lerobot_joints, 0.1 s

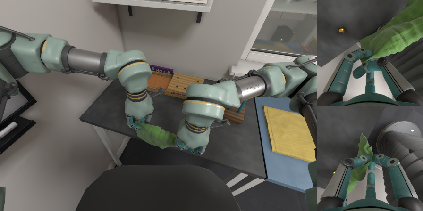R joints 91 29 -90 140 -133 115 93, 330 -107 119, 10 -4 -99, -93 34 -11, 1, tips 0 -7 146, 7 7 146, -6 7 145. L joints 102 23 -103 117 -111 93 -50, 409 56 131, 0 0 -100, -41 -91 0, 14, tips 0 -28 101, 6 -1 145, -9 -5 147. Torso joints 291. Base. Head -1 47. Camera 106 -2 565, 68 -1 -74, -1 -100 0
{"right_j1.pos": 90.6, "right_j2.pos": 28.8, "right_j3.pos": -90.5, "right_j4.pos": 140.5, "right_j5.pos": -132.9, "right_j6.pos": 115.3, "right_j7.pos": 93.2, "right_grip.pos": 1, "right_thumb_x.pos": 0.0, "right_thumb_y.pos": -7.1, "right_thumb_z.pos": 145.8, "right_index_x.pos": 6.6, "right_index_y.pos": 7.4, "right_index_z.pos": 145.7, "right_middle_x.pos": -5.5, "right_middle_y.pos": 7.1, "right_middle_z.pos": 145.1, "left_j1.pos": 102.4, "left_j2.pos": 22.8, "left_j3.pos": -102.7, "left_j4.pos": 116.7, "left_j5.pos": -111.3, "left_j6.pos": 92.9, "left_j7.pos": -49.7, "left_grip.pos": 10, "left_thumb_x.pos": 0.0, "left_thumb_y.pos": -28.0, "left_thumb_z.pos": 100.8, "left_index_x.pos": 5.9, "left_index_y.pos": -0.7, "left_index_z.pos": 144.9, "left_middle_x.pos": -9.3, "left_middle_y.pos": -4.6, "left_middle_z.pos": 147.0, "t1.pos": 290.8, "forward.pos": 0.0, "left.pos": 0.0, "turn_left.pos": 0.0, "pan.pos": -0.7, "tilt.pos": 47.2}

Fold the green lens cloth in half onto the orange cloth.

{"right_j1.pos": 87.3, "right_j2.pos": 28.9, "right_j3.pos": -89.0, "right_j4.pos": 141.1, "right_j5.pos": -131.1, "right_j6.pos": 114.1, "right_j7.pos": 94.5, "right_grip.pos": 0, "right_thumb_x.pos": 0.0, "right_thumb_y.pos": 3.7, "right_thumb_z.pos": 139.5, "right_index_x.pos": 1.0, "right_index_y.pos": 0.0, "right_index_z.pos": 141.4, "right_middle_x.pos": -0.9, "right_middle_y.pos": 0.5, "right_middle_z.pos": 141.2, "left_j1.pos": 101.2, "left_j2.pos": 23.8, "left_j3.pos": -103.0, "left_j4.pos": 120.7, "left_j5.pos": -112.8, "left_j6.pos": 92.3, "left_j7.pos": -46.2, "left_grip.pos": 0, "left_thumb_x.pos": 0.0, "left_thumb_y.pos": -27.7, "left_thumb_z.pos": 100.7, "left_index_x.pos": 3.6, "left_index_y.pos": -2.5, "left_index_z.pos": 144.7, "left_middle_x.pos": -3.7, "left_middle_y.pos": -2.7, "left_middle_z.pos": 144.8, "t1.pos": 290.9, "forward.pos": 0.0, "left.pos": 0.0, "turn_left.pos": 0.0, "pan.pos": -0.7, "tilt.pos": 47.2}
